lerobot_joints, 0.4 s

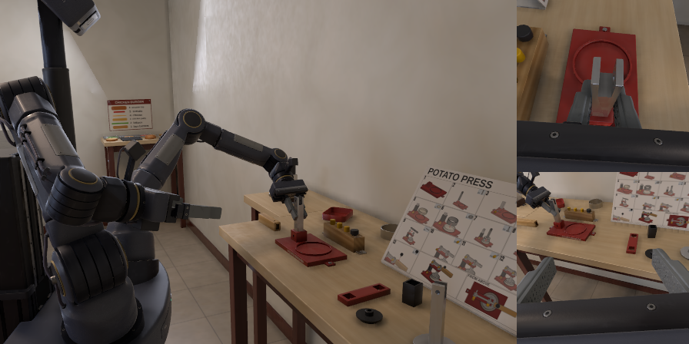R joints 59 -44 -4 142 60 88 63, 259 -206 275, 77 58 -27, 61 -79 3, 110. L joints 41 40 26 74 17 67 77, 557 294 97, 23 -73 -64, -96 -30 0, 22. Torso joints 520. Base. Camera 293 -1013 500, 10 98 -20, 99 -11 -2
{"right_j1.pos": 59.0, "right_j2.pos": -44.4, "right_j3.pos": -4.1, "right_j4.pos": 141.8, "right_j5.pos": 60.1, "right_j6.pos": 88.1, "right_j7.pos": 62.7, "right_grip.pos": 100, "left_j1.pos": 41.1, "left_j2.pos": 39.7, "left_j3.pos": 25.6, "left_j4.pos": 74.2, "left_j5.pos": 16.6, "left_j6.pos": 67.3, "left_j7.pos": 77.2, "left_grip.pos": 20, "t1.pos": 520.4, "forward.pos": 0.0, "left.pos": 0.0, "turn_left.pos": 0.0}

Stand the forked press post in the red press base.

{"right_j1.pos": 59.0, "right_j2.pos": -44.4, "right_j3.pos": -4.1, "right_j4.pos": 141.8, "right_j5.pos": 60.1, "right_j6.pos": 88.1, "right_j7.pos": 62.7, "right_grip.pos": 100, "left_j1.pos": 41.1, "left_j2.pos": 39.7, "left_j3.pos": 25.5, "left_j4.pos": 74.1, "left_j5.pos": 16.6, "left_j6.pos": 67.4, "left_j7.pos": 77.2, "left_grip.pos": 34, "t1.pos": 520.5, "forward.pos": 0.0, "left.pos": 0.0, "turn_left.pos": 0.0}
